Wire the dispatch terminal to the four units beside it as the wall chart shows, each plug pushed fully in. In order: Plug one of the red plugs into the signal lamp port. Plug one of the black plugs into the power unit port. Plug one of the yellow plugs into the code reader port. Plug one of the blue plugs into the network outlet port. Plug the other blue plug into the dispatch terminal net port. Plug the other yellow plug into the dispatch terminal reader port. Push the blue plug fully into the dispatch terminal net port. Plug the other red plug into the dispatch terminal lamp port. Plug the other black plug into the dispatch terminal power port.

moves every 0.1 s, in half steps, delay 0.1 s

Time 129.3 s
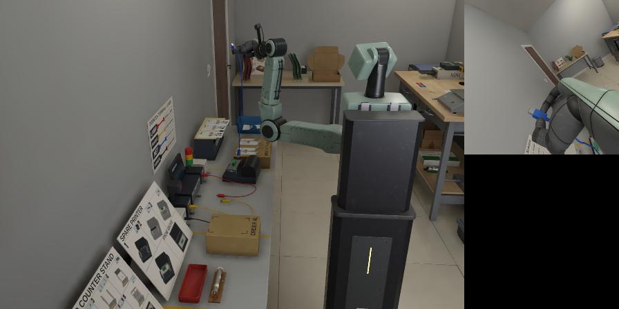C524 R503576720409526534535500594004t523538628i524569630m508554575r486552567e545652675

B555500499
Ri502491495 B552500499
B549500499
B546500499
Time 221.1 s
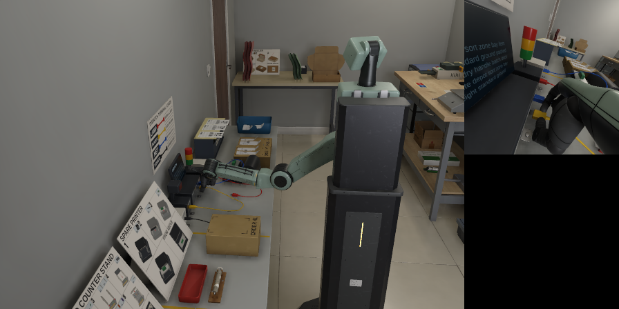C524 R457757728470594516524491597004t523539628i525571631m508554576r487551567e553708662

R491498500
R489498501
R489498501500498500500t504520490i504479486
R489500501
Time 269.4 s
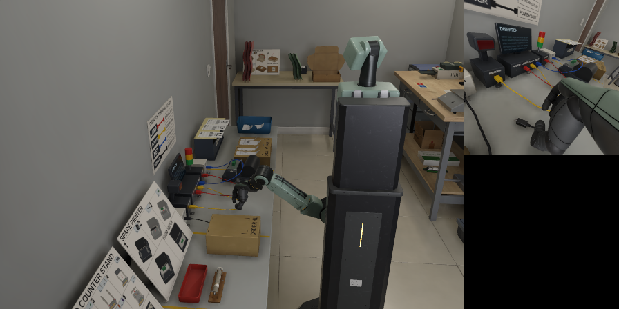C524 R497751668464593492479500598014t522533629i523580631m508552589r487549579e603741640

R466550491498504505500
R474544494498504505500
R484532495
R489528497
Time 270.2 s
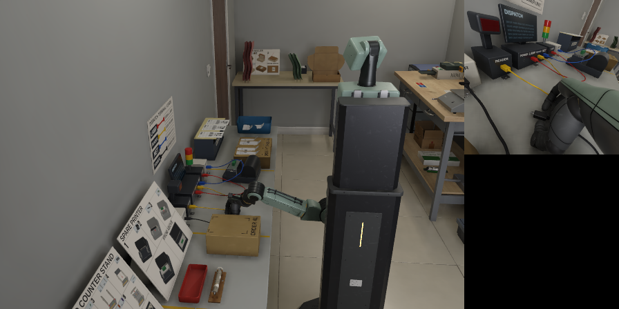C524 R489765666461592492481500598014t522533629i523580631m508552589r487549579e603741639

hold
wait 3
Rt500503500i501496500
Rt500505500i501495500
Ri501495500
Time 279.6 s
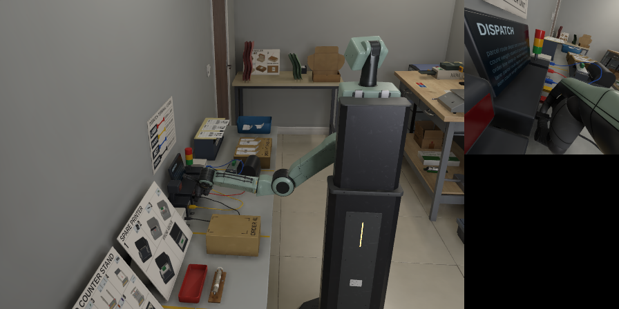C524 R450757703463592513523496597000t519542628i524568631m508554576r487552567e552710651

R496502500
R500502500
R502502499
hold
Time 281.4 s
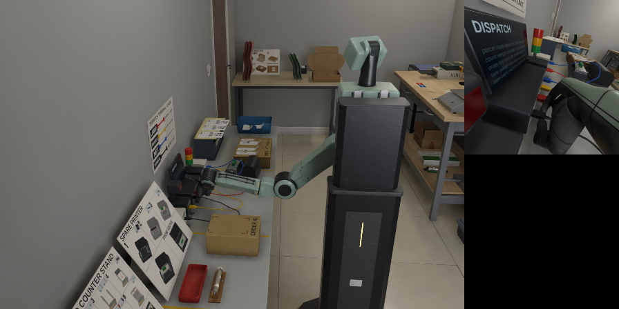C524 R452757703463592513522496597006t519538628i524571631m508554576r487552567e555713651

hold
R509480500t501497500i499507500m500499503r500499503
R515460499t502494501i498512500m500498508r500499506
R529448503500498500500i499509500m500498509r500499506
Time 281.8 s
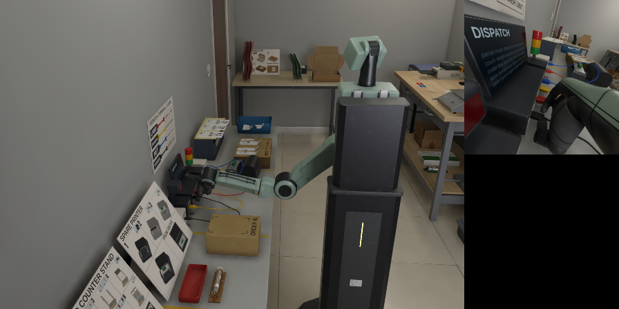C524 R453753702462592513522496597009t520537628i523577631m508553579r487551570e556714651

R544446510499494498500t502496500i500503500m500499508r500499507
R561450524497490499500m500500506r500499506
R570456537496486500500r500498505
R575464546496484497500i500499500r500499503
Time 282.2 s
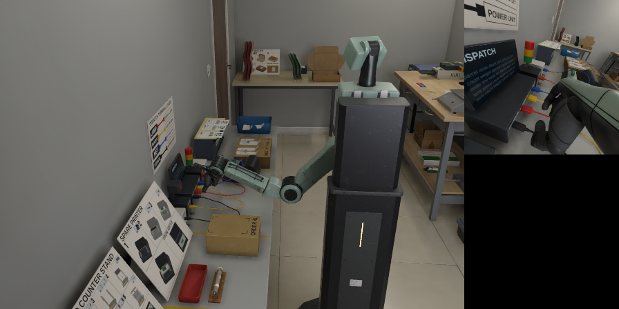C524 R466742707462592508515497599014t522533628i523580631m508552588r487549578e565722653

R573468547496484497500m500501501r500499502
R562474539496486497500
R546482530497490499500
R526490518499494498500
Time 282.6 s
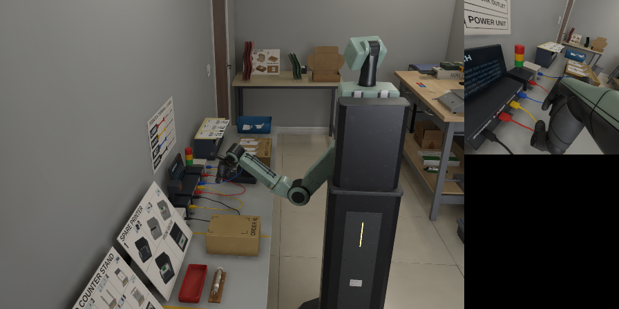C524 R479736715462592502505500600014t522533628i523580631m508553589r487548580e574727658

hold
hold
hold
hold
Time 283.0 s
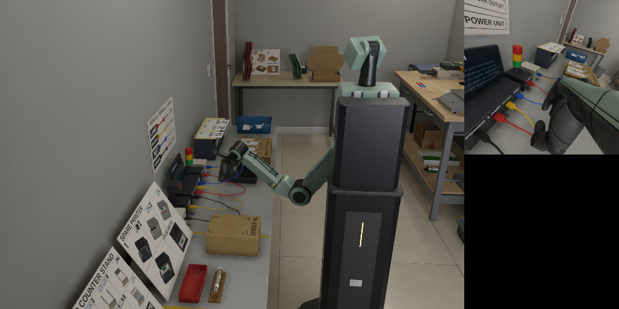C524 R480735716463593502504500600014t522533628i523580631m508553589r487548580e574727658

hold
hold
hold
hold
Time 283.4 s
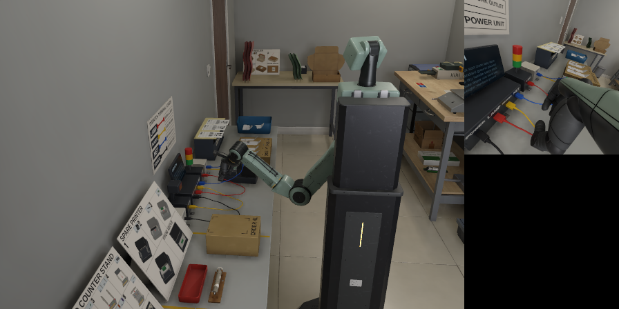C524 R480735716463593502504500600014t522533628i523580631m508553589r487548580e574727658

hold
hold
hold
hold
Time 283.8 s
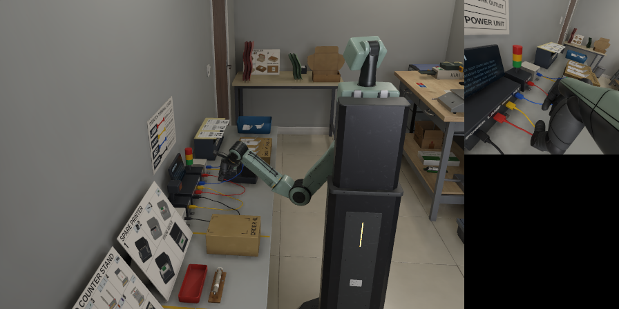C524 R480735716463593502504500600014t522533628i523580631m508553589r487548580e574727658

done
